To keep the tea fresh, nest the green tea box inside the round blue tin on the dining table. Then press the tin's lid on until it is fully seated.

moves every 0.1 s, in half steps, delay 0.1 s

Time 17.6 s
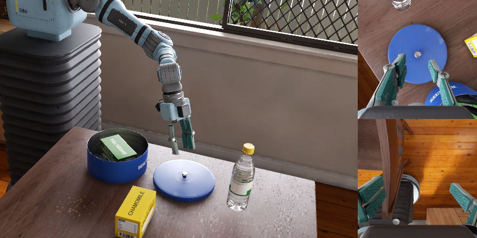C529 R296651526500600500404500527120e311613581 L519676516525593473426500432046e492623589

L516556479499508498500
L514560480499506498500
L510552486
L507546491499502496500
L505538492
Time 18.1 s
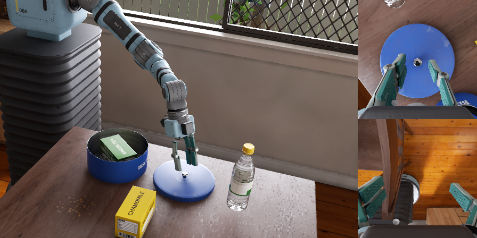C529 R296651526500600500404500527120e311613581 L523690511522593472423499436046e483628581

L504526494
L501516497
hold
hold
hold
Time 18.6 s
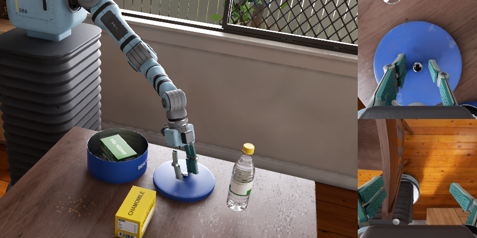C529 R296651526500600500404500527120e311613581 L523694511524593472423500436046e481629578

L500504500500500500460
L500504500501500502460
L497504499499500503460
L497504497498500501471
hold
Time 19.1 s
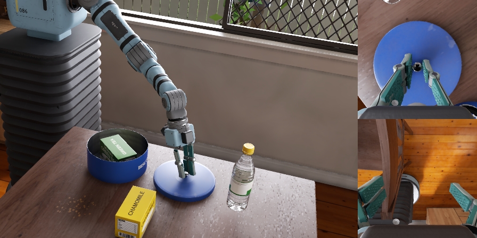C529 R296651526500600500404500527120e311613581 L523694511524593472423500436020e481629578

hold
hold
hold
L499492498
L499476498
L500446500
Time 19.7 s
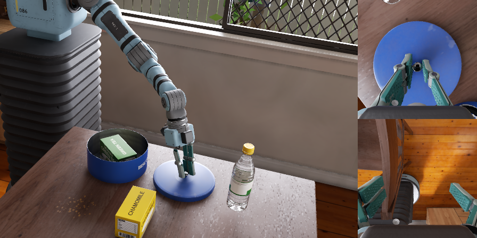C529 R296651526500600500404500527120e311613581 L523693510524593472423500436020e482629579

L499420503
L497402503
L491400503501502502500
L462422506501508502500
L428454512501516502500
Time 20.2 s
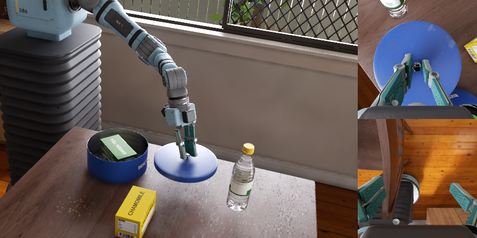C529 R296651526500600500404500527120e311612581 L520670511524593471422500437020e491621586

L404482516501520502500
L395498522502520506500
L390506526504522505500
L393506529504522505500
L397504532501522504500
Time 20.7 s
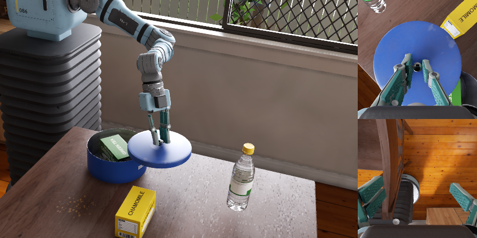C529 R296651526500600500404500527120e311612581 L496668516520592467413501451020e496620594

L398504536501522504500
L402504536503520503500
L416504531503518503500
L438502523501514504500
L462502514501508504500
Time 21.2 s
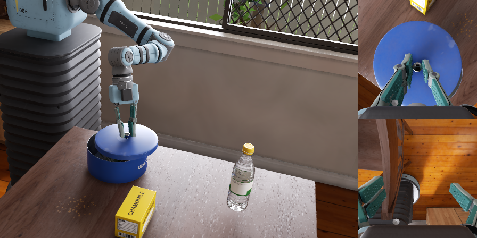C529 R296651526500600500404500527120e311613581 L471669524513593465406501466020e494625596

L481502507
hold
hold
hold
L499506503
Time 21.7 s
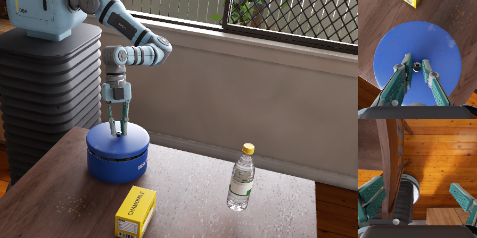C529 R296651526500600500404500527120e311613581 L468670526511593465405500469020e493627596

L499516503
L499520503
L501520502
L500522500
L498520501
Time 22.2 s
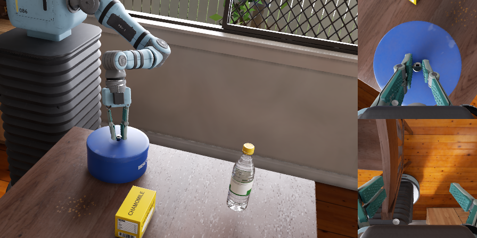C529 R296651526500600500404500527120e311613581 L468675526511593465405500469020e491631597

L498518501
L501516502
hold
hold
hold
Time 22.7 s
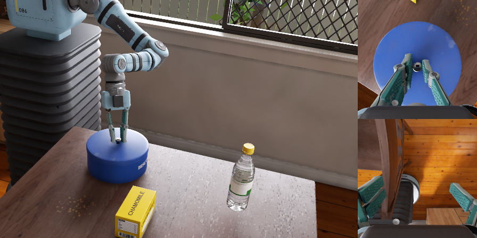C529 R296651526500600500404500527120e311613581 L468677526512593464405500469020e491632598

hold
L500510500
L500508500503500501523
hold
hold
L503506501
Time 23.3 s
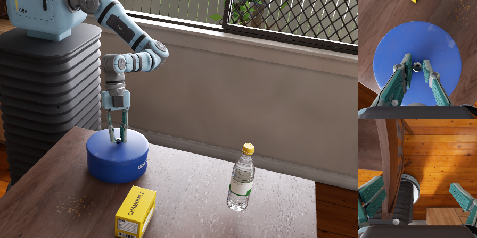C529 R296651526500600500404500527120e311613581 L467677526512593465405500469033e490633598

hold
hold
L501500502
L501490502
L501476502500500500503
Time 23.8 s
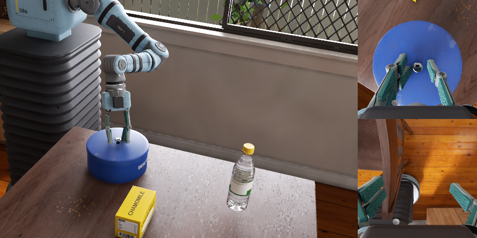C529 R296651526500600500404500527120e311613581 L468677526512593465405500469041e491632598

L499450503
L496426508503500501513
L495418515
L494422519504500500506
L495440515
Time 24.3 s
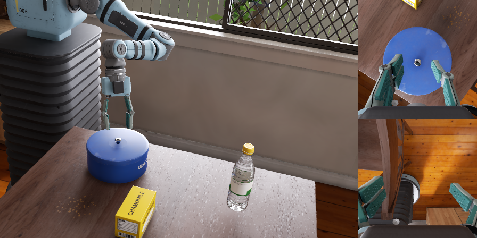C529 R296651526500600500404500527120e311613581 L467661528512593466405500468059e497616594

L497464510
L500484504
hold
hold
L500498500501500502500
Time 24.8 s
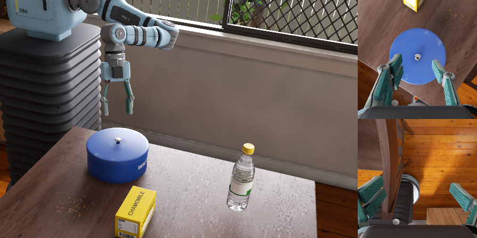C529 R296651526500600500404500527120e311613581 L467654530511594467405500468060e498612594

hold
hold
hold
hold
hold
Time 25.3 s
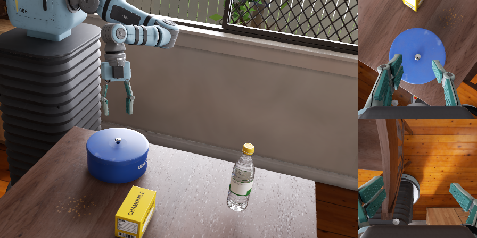C529 R296651526500600500404500527120e311613581 L467654530511594467405500468060e499611594

hold
hold
hold
hold
hold
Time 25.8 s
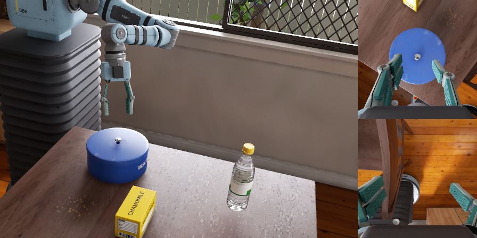C529 R296651526500600500404500527120e311613581 L467654530511594467405500468060e499611594

done
